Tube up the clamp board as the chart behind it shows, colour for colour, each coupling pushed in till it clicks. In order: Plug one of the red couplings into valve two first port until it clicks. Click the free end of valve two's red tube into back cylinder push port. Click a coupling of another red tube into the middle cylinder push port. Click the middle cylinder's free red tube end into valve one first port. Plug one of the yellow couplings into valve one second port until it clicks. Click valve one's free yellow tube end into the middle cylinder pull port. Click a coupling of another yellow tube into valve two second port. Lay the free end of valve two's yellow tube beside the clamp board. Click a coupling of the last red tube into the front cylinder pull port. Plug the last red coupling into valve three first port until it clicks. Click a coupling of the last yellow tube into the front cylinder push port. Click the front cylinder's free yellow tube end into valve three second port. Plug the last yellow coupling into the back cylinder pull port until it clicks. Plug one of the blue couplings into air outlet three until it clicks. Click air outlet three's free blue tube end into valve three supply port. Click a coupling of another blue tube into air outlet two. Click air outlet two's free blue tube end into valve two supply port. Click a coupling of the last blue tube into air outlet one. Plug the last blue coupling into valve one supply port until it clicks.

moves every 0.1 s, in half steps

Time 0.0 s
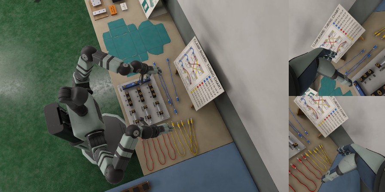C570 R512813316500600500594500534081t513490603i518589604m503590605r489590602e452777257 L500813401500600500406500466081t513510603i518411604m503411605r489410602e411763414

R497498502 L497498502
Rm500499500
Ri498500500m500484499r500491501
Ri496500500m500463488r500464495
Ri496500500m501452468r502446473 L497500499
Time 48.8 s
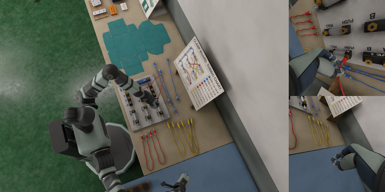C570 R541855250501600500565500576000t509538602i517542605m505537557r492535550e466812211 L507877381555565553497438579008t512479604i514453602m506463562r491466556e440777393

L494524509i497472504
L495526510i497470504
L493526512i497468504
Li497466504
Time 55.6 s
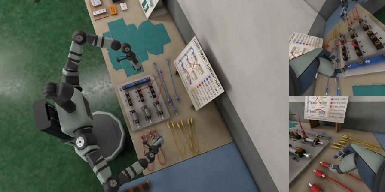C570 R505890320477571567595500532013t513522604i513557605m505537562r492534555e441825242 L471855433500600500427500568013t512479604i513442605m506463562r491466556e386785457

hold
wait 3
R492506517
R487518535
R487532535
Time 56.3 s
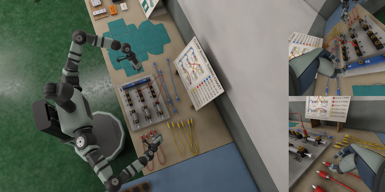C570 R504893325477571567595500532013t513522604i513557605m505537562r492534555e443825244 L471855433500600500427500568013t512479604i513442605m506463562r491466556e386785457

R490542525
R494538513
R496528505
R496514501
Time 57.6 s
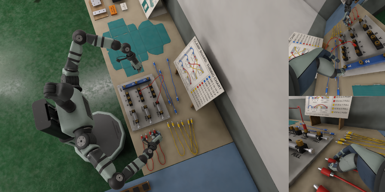C570 R504900327478571567595499532009t514524605i513555606m506537562r492534555e448826247 L471855433500600500427500568013t512479604i513442605m506463562r491466556e386785457

Rt499506500i501493500
Rt498507499i500493499
Rt498507499i500492499
Rt498505498i500494498
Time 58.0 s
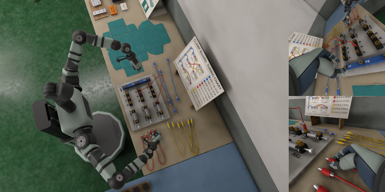C570 R504900327478571567595499532003t514528605i513551606m506537562r492534555e448826247 L471855434500600500427500568013t512479604i513442605m506463562r491466556e386785457

Rt500509497i502489497m500500498r500500499
Rt500514495i503485494m500500497r500500497
Rt500515495i502484494
Ri502484494m500500497
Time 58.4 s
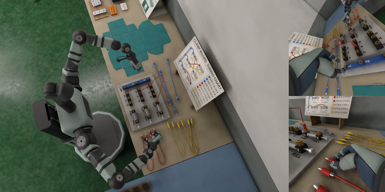C570 R504900327478571567595499532002t514529605i513550606m506537560r492534553e448826247 L471855434500600500427500568013t512479604i513442605m506463562r491466556e386785457

Rm500500497r500500498
R494502499r500500498
R494482499
R499456498m500500497r500500498
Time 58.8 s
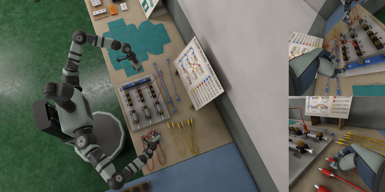C570 R503899327478571567595500532002t514529605i513550606m506537557r492534551e447826247 L471855434500600500427500568013t512479604i513442605m506463562r491466556e386785457

R511424502497496495500t500513496i502487496r500500498
R526404507492494491500t500509497i501491497
R541390511488490486500t500507498i501492498m500500498r500501498
R555386514485486481500m500500499r500501499e522458526
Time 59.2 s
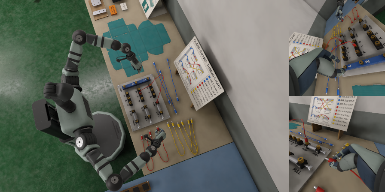C570 R511876329480577561593494537003t513528605i513550606m506537554r492535549e445819246 L471855433500600500427500568013t512479604i513442605m506463562r491466556e386785457

R570398519481480474500t501508498m500500501r500501500e537448545
R585416524478476469500
R602444529473472463500t501509498
R608472534470468458500t501510497i502490496
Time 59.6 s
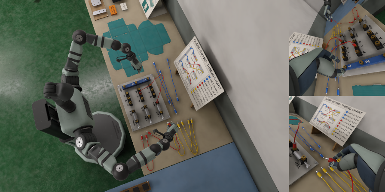C570 R529862332489588546583483553003t514528605i513550606m506537555r492535549e455808260 L471855433500600500427500568013t512479604i513442605m506463562r491466556e386784457

R595492543469466453500t501511497i502488496m500500499r500500499
R569496551469466453500t501513496i502487495m500501498
R503498556469466453500t501514495i502486495r500501498
R443496559468466451500t501515495i502485495
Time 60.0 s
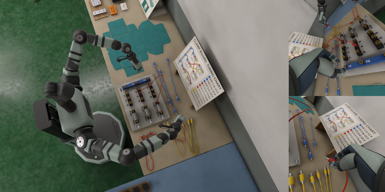C570 R541861344515597521553474581003t514529605i513550606m506538554r492536547e463803278 L471855434500600500427500568013t512479604i513442605m506463562r491466556e386784457

R407496556468468451500t501513496i502487496m500500499
R396498556467466453500t501511496i502488496e476454499
R388502559468466454500t501513496i502487495
R385506561470466458500t501514495i503485494
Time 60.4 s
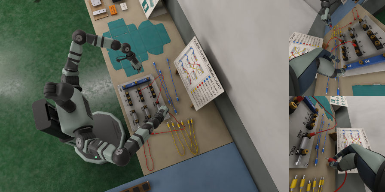C570 R520861357546589505522483596003t514528605i513550606m506538553r492536547e457792277 L470855434500600500427500568013t512479604i513442605m506463562r491466556e386785457

R382504560473470463500t501515495
R377506561476476468500
R382514558481480474500
R392528554485484481500
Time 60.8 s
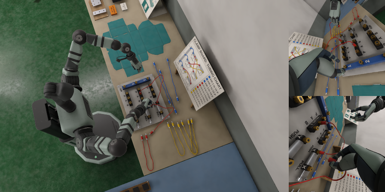C570 R495863370564577501502497600003t514528605i514549606m506538553r492536547e454782288 L470855434500600500427500568013t512479604i513442605m506463562r491466556e386785457

R419546541490488485500e513498578
R448560527493492490500t501511497i501489497e525522565
R474556512t501508498i500493498
R489544502m500500501r500499501
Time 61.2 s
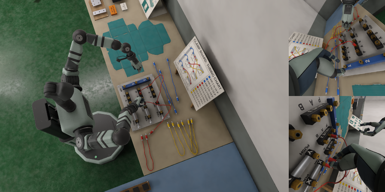C570 R486874375569573501497501600003t514528605i514550606m506538553r492536547e457784302 L471855434500600500427500568013t512479604i513442605m506463562r491466556e386785457

R496524498500500500500i500492497m500499502r500499502
hold
hold
hold
hold
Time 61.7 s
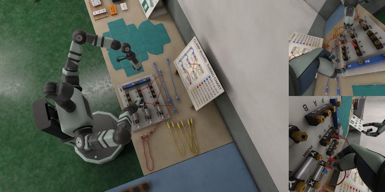C570 R485876375569572501497501600003t514528605i513550606m506537555r492535549e459786303 L470855434500600500427500568013t512479604i513442605m506463562r491466556e386785457

hold
R499500498
R501500497
hold
hold
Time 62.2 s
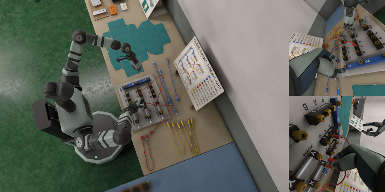C570 R486876375569572501497501600003t514528605i513550606m506537555r492535549e459786303 L471855434500600500427500568013t512479604i513442605m506463562r491466556e386785457

hold
R496506498497500488500
R495512496493500478500
R496514498495500482500
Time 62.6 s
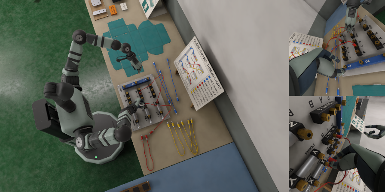C570 R486878375574567499497504600003t515528605i513550606m506537555r492535549e459786307 L471855434500600500427500568013t512479604i513442605m506463562r491466556e386785457

R498512497498500489500
R498510497
R498508497
R499508498
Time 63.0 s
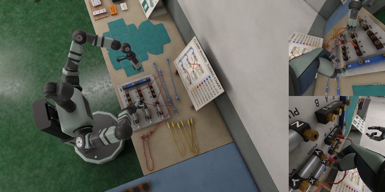C570 R486880375577563499497505600003t514528605i513550606m506537555r492535549e460788310 L471855434500600500427500568013t512479604i513442605m506463562r491466556e386785457

R499506498
hold
Rt500509497i501491497
Rt501511497i502489497
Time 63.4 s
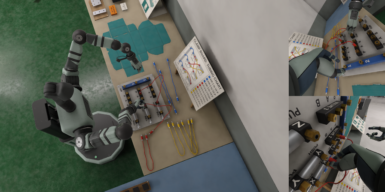C570 R486881375578563499497505600003t514528605i513550606m506537555r492535549e460789310 L470855434500600500427500568013t512479604i513442605m506463562r491466556e386785457

Rt501512496i502488496m500501499r500500499
Rt502515495i503484495
R498502497500492500500t502522491i504477490
R498504494500482500500t503525489i505474488r500501499
